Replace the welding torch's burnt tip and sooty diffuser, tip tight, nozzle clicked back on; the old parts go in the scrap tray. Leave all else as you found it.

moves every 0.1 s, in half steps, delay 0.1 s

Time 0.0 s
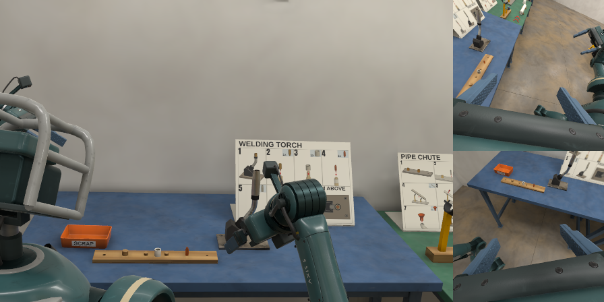C516 R514617499474564572584478550110e544645423 L407594558585553503510490401110e323630548

hold
B500499500
B502498501
B504495502
B505492503
B506490505
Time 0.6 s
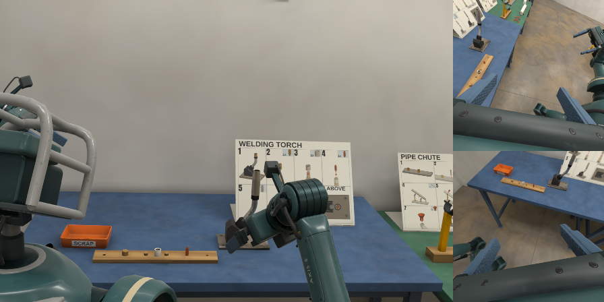C516 R515616500473564572584478550110e545645424 L408594559585552504510490401110e324630548

B508488506
B510486506
B512483507
B513481509
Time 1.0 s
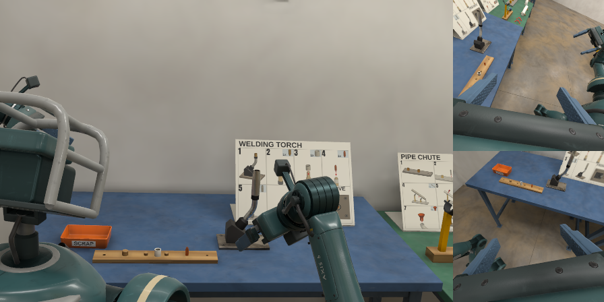C516 R520616503472564572583478552110e552645427 L412594560585552505512490401110e328630548

B514479510
B516477510
B517475511
B518473512
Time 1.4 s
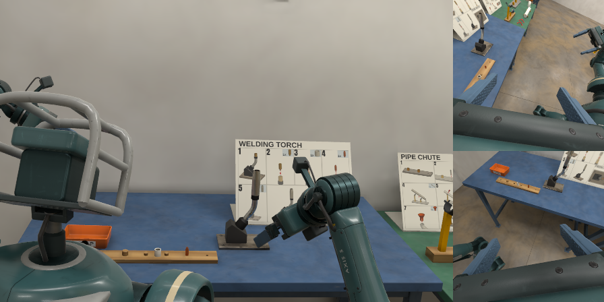C516 R530616509470564571581478554110e563645434 L420594563585552507515490402110e336630548

B520471513
B521470513
B522469514
B523467515
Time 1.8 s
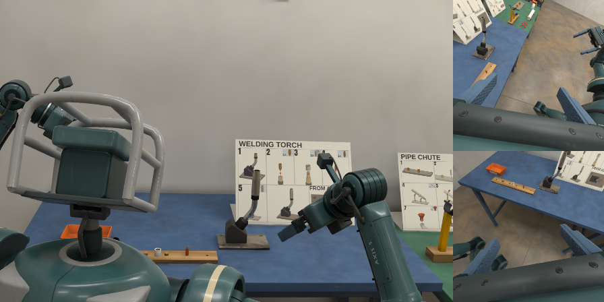C516 R542617518467564570579478557110e578645444 L430594567584553511519490402110e347630549

B524465515
B524464515
B525464516
B526463517
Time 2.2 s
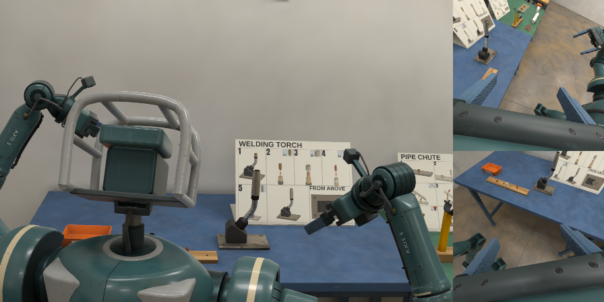C516 R557617528464564568576478561110e596645456 L442594573584553515523490403110e360630551

B526462517
B526462517
B527461517
B527461518
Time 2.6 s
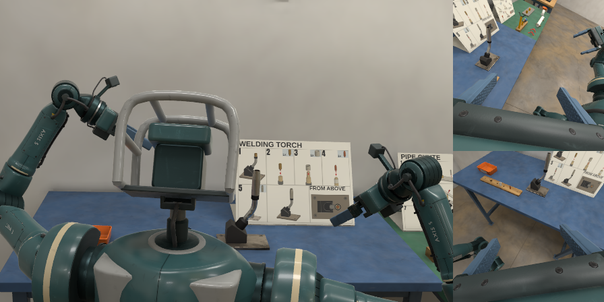C516 R572617541461564566573478565110e615645471 L455594579583553519528490405110e375630553

B527461518
B527461517
B527461517
B527461517
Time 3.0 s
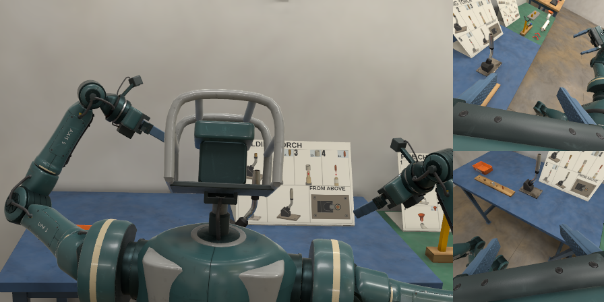C516 R587616555457564564569478568110e634645488 L469594587582552523533490406110e389630557

B527462517
B526463517
B525463517
B524464516
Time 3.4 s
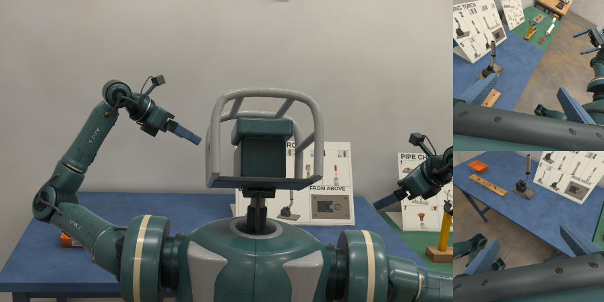C516 R601617570454564562566478572110e652645505 L481594596580553528538490408110e404630561

B524466515
B523467515
B522468514
B521469514
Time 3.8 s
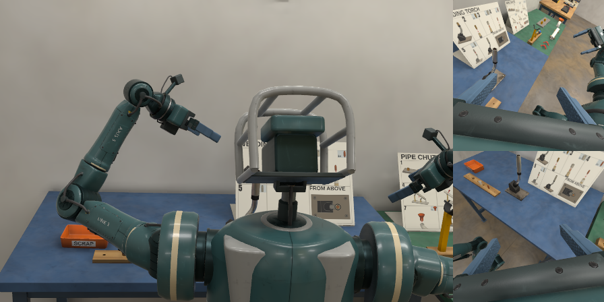C516 R613617584451564559562478575110e667645522 L492594604579553532543490410110e416630565

B520471513
B519473512
B518474511
B516476510
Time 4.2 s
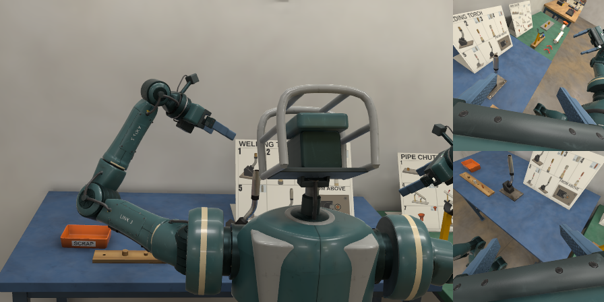C516 R623617596449564557559478578110e679645536 L501594611578553535546490412110e427630570

B515478510
B513481509
B512483508
B510485506
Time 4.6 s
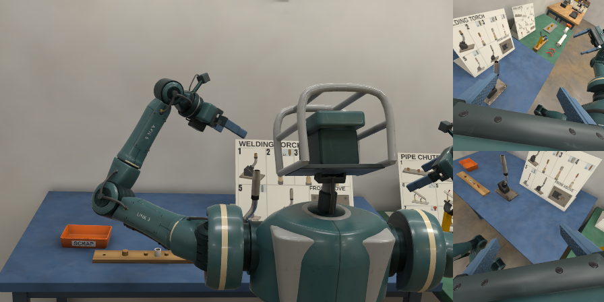C516 R630617605447564556557478579110e687645547 L508594617577553537549490413110e435630573

B509487506
B507490505
B505492503
B504494502
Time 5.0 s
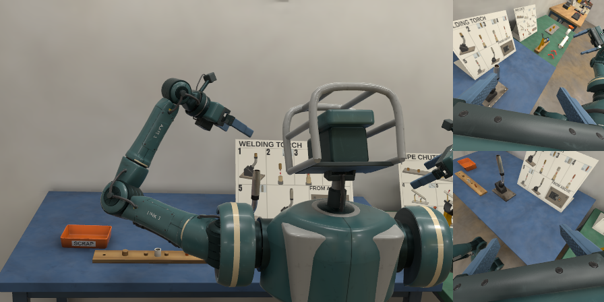C516 R634617611446564555555478580110e692645554 L511594620576553538550490414110e439630575

hold
hold
hold
hold
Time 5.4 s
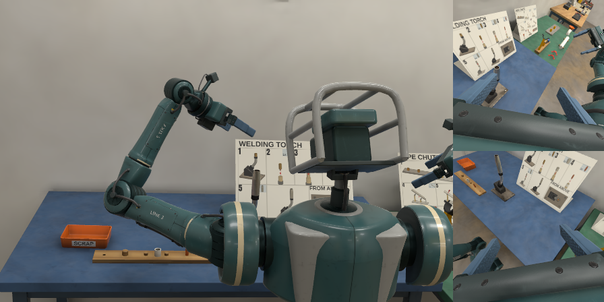C516 R635617613446564555555478581110e694645555 L512594621576553539551490414110e440630576

hold
R490518514506496498460 L492510510495498506460
R480538531515492497460 L486522522489494512460
R471556546519488496460 L479534534486492519460
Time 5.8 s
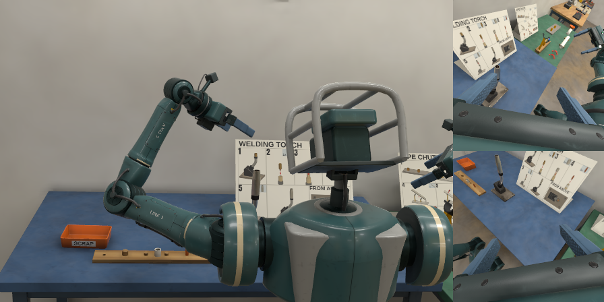C516 R634618613445563555554476581110e693647556 L511595622575555538551490415107e441629576

R460566554524484496460 L472540541483490524460
R450568558524486496460 L469542543479488526460
R441566560522488497467 L470546545479488526460e513476513
R433562558521492498500 L469544543479488526460e511464505
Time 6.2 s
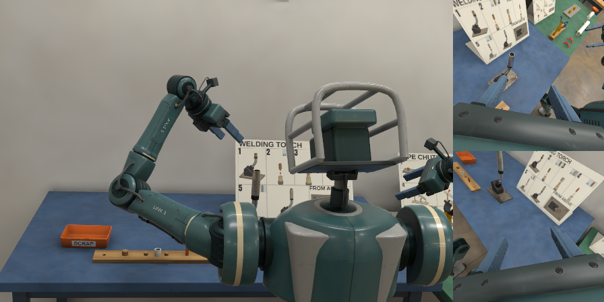C516 R625632625441555559545461581074e689660559 L506603630561571535559488420071e443626579

R427554557517494500500 L466542543479488526464e511458502
R421546554511498502500 L467542544479488526500e515458504
R414540552508502504500 L467544544479488526500e518462509
R408530546502504506500 L466544543480488528500e523462513
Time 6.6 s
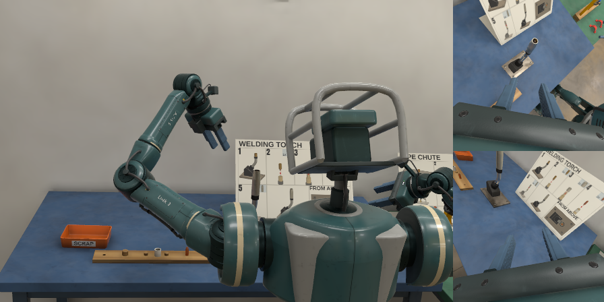C516 R609644637438548562541452578050e687663563 L499613640542586527569489428035e446618580

R402520541498508508500 L466542543480488528500e530458516
R398512536492512510500 L467540544479488526500e537458518
R396504532489514512500 L468540541479488526500e544458521
R398496528486516515500 L468538539481490525500e549466525
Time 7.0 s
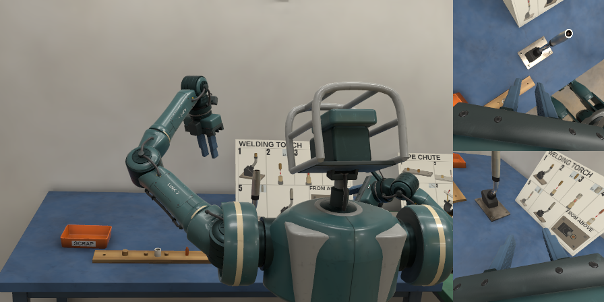C516 R588649646439545565547455576050e674670583 L492622650521597515577493436026e453609584

R397490522483518514500 L472534536483490524500e554472529
R395484521480520514500 L477526530486492519500e547482526
R395482516479520515500 L485520520490494514500e536490521
R394482515480520516500 L492512510
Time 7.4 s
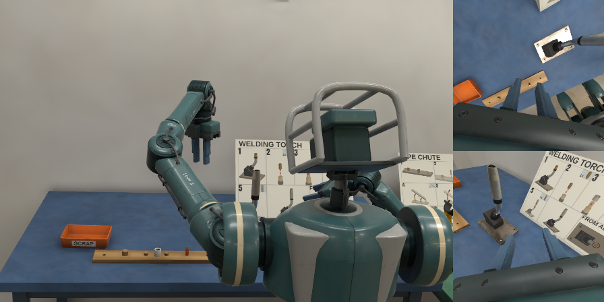C516 R565647652442547567561470574050e650672602 L485629658504600502582498443026e464603590

R398482517480522516500 L498502504499500503500
R399482516479520515500
R405484514480518514500
R426486512486514512500e428468515
